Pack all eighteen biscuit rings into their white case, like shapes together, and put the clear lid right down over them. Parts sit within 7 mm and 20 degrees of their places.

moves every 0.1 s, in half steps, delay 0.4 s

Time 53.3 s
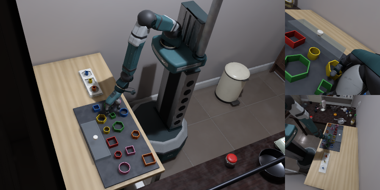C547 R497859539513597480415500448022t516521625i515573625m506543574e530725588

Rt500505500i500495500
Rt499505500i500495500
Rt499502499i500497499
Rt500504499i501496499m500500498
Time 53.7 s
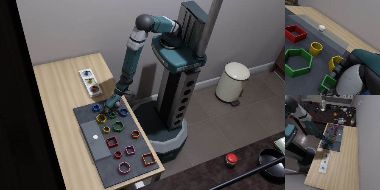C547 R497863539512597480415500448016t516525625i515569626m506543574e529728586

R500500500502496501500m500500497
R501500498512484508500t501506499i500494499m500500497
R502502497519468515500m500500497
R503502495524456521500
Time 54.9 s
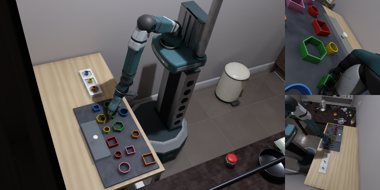C547 R497863539487599506453499412012t516527625i515566626m506543568e532727584

R496444502494522484500
R482432519490540472500
R467438545492546473500
R447460578493544481500
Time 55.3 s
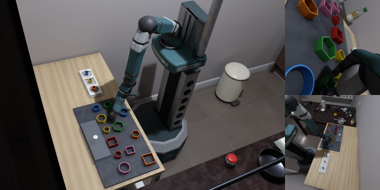C547 R498863539464593507481500402012t516527625i515566626m506543568e533726584

R432480604497538491500
R424494620499534497500
R422498623501534498500
R422500626500534500500
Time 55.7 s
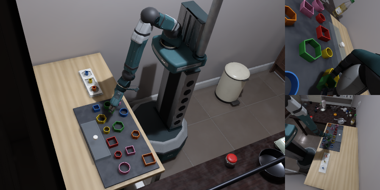C547 R494850545482598508455499411012t516527625i515566626m506543568e533716594

R422502626502532501500
R421502628502532501500
R421500628502532501500
R423504624502532501500t499506499
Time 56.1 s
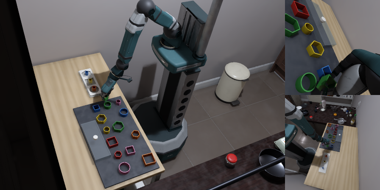C547 R480849568488599511434500425012t516527625i515566626m506543568e526713606

R428510618502528501500
R445528593502522501500
R462540564502514501500
R480532533
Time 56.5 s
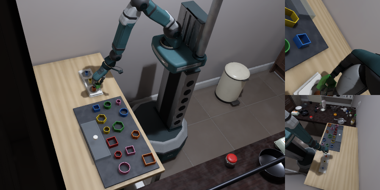C547 R465849592490599513419500442012t516527625i515566626m506543568e518714618

R493514514502502501500
hold
hold
hold
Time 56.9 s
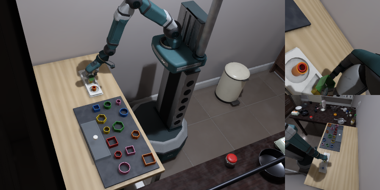C547 R455855608493599515411500454012t515527625i515566626m506543568e511720624

hold
R500500500499502502500
R501500498498502503500
R501506498498502503500
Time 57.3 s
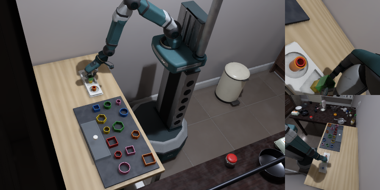C547 R455856609492598515411500454012t515527625i515566626m506543568e511720625

R501512498
R500518500
R500522500
R500522500498502499500
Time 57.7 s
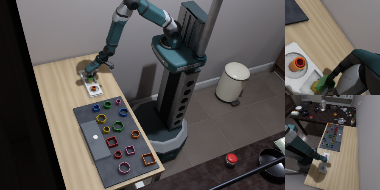C547 R455856609491599514411498455012t515527625i515566626m506543568e511720624

R500522500
R500518500
R500512500
R500506500
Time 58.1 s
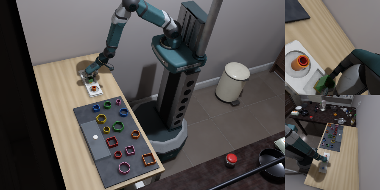C547 R455860609491599514411498455012t515527625i515566626m506543568e508724624

hold
hold
Rt501503499i501497499
Rt499500500i500500501
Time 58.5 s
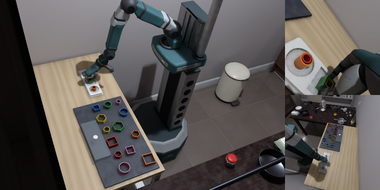C547 R455863609491599514410498456012t514527625i515566626m506543568e507726624

Rt500498500i500502500
Rt500496500i500504500
Rt500490500i500510499m500500502
Rt501491500
Rt501494500i500506500m500501503
Rm500500504
hold
Ri500499500
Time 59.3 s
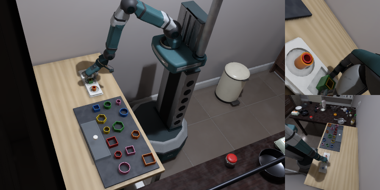C547 R455863609491599514410498456025t514519625i515575626m506543570e507726624

R504482498500498500500m500500501
R510448492502496501500t500501500
R532434474504484505500
R563448446510468509500
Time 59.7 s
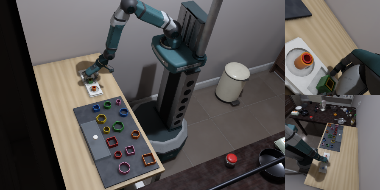C547 R455863609491599514410498456028t515517625i515577626m506543573e507726624

R585472427515454513500
R594490421515450513500
R594500421514450514500
R596504422513450513500
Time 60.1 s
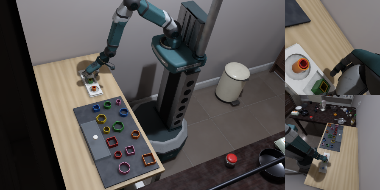C547 R459853605488598515414497449027t515517625i515576626m506543574e514717621

R593504423512450515500
R593502423510450517500
R592504424510450517500
R592508427510448517500
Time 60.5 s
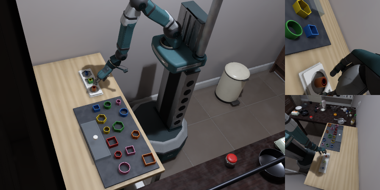C547 R477851590472594519437496423027t515517625i515576626m506543574e521714611

R581520437509456516500
R562536450505466511500
R538538468503478507500
R518522483
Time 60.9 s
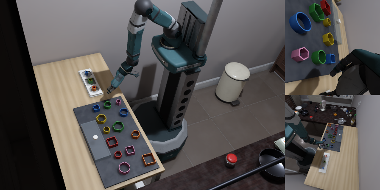C547 R494851576455588513468498405027t515517625i515576626m506543574e529716599

hold
hold
hold
R501500498
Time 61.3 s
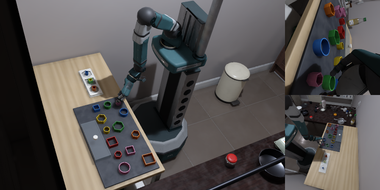C547 R504857567447584507489500401027t515517625i515576626m506543574e530722590

hold
hold
hold
R500512500t500506500i500494500
R500524500499498502500
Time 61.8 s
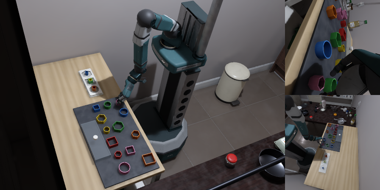C547 R505857566447584506489500401027t515517625i515576626m506543574e530722590

R500530500i500494500
R498526499t500505500i500494500
R500516500500500500500t500505500i500494500
Rt500505500i500493500
Rt499506500i500493500
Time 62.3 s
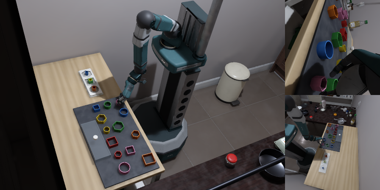C547 R505860566446584506489500401020t515522625i515572626m506543574e529727587

R500500500t500504499i500496499
Rt500505498i501495498m500500498
Rt501505498m500500497
hold
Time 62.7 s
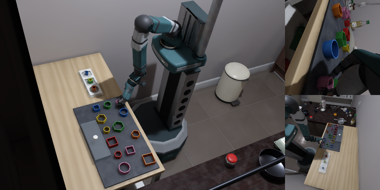C547 R505863566446584506490500401014t515526625i515566626m506543574e528729586

Rm500500497
R498500499499508490500
R494500498495524475500
R492498497491538463500
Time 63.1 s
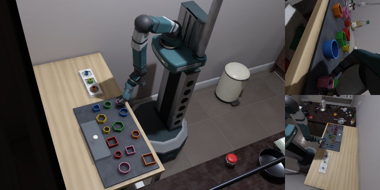C547 R505863566446584506490500401013t515526624i515565626m506543572e528729586

R491498499489548456500
R493498500484554456500
R492498502481556461500
R493500503479554467500
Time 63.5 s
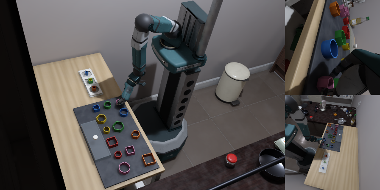C547 R505863566456590509479499402013t515526624i515565625m506543570e528726589

R492500504478550471500
R496486502m500500499
R500460500503492507500
R494440508515468520500
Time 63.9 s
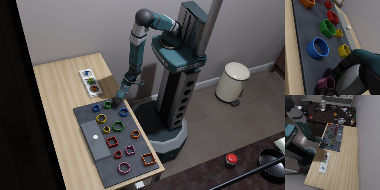C547 R504863566488599508444500417013t515526624i515565625m506543569e527723592

R477434528519468525500
R449446555515486520500
R422470580509510511500
R405490598505528503500
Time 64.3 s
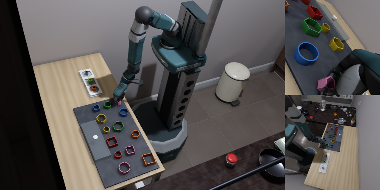C547 R504858566493600504436499423013t515526624i515565625m507543569e530716596

R396500604502536501500
R397500607500536500500
R397500607500536500500
R396500608500534500500
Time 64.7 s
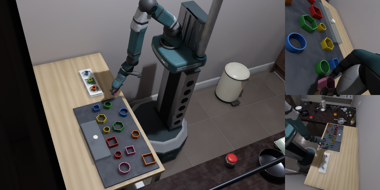C547 R492849579482598513439499420013t515526624i515565625m507543569e528710608

R396500608502532501500
R399502608502530501500
R402506605500528500500
R417518591500524500500
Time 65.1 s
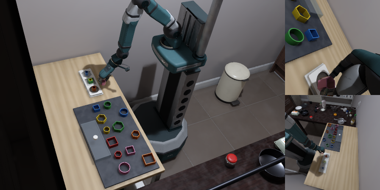C547 R472849599486598517422500438013t515526624i515565625m507543569e519712620

R441536566500516500500
R466538540501508503500
R485524519501504503500
hold
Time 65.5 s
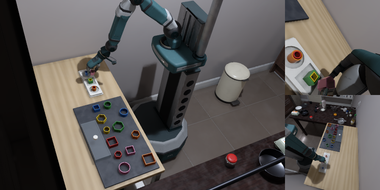C547 R453850619490598520411500455013t515526624i515565625m507543569e512716631

hold
hold
hold
hold
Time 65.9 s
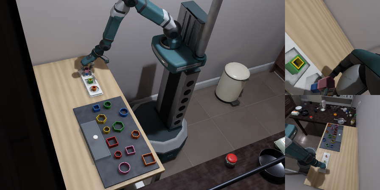C547 R447856626491597521408500461013t515526624i515565625m507543569e508721634

R499500502
hold
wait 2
R498502499
R498506499501498498500
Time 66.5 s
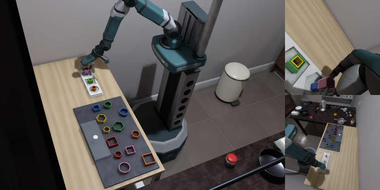C547 R446856626491597521408500461013t515526624i515565625m507543569e508722634

R500512500
R500516500
R500520500
R500522500
R500522500502498501500
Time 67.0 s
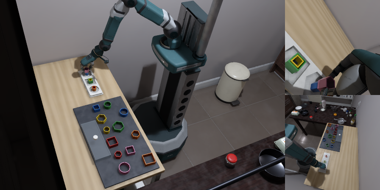C547 R446857626491597521408501460013t515526624i515565625m507543569e507723634

R500520500
R500516500
R500512500
hold
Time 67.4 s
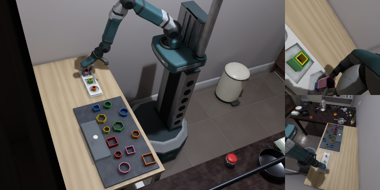C547 R446861626491597522409501459013t515526624i515565625m507543569e505726633

hold
hold
Rt501502500i500498500
Rt500499500i500499500
